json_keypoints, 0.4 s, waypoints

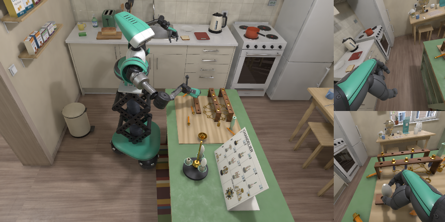R 534 -33 106, 18 65 -74, 96 -27 0, 17, tips 15 24 124, 16 67 125, 6 45 63, -10 42 56, -22 42 51. L 329 402 378, 13 -23 -96, -86 -50 0, 32, tips 15 -14 124, 15 -80 125, 7 -44 74, -10 -40 66, -21 -39 59. Base. Camera 243 -1546 1278, 2 73 -68, 100 1 4
{"right": {"points": [511.5, -110.7, 194.1, 515.7, -27.4, 105.8, 551.7, -37.6, 105.8], "thumb": [15.1, 23.6, 124.1], "index": [15.6, 67.2, 125.1], "middle": [6.5, 44.8, 62.8], "ring": [-9.9, 41.9, 56.2], "little": [-21.8, 41.7, 50.7]}, "left": {"points": [313.8, 429.5, 493.9, 306.8, 388.7, 378.3, 352.0, 414.9, 378.0], "thumb": [14.9, -14.4, 124.5], "index": [14.5, -79.5, 124.9], "middle": [6.5, -43.8, 74.1], "ring": [-9.6, -40.0, 65.9], "little": [-21.4, -39.1, 59.2]}, "base": [0.0, 0.0, 0.000]}

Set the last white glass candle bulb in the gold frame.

{"right": {"points": [454.0, -239.5, 214.7, 490.7, -166.1, 126.5, 509.0, -178.7, 126.4], "thumb": [17.1, 40.9, 119.3], "index": [17.3, 51.8, 120.7], "middle": [6.5, 44.8, 62.7], "ring": [-10.4, 41.4, 56.8], "little": [-21.5, 41.8, 50.4]}, "left": {"points": [313.8, 429.3, 494.0, 306.7, 388.4, 378.4, 351.9, 414.8, 378.1], "thumb": [15.1, -14.5, 124.5], "middle": [6.5, -43.6, 73.7], "ring": [-9.6, -40.0, 65.7], "little": [-21.2, -39.2, 59.2]}}
